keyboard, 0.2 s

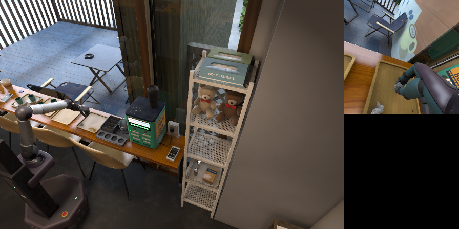R -775 1378 1461, 0 100 0, 72 0 69, 0, tips 14 35 126, 24 50 126, 7 50 126, -9 41 57, -21 40 52. Base. Camera 1474, 0 68 73, 100 0 0

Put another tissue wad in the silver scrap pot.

> d1 r2 ring 0 1 -1
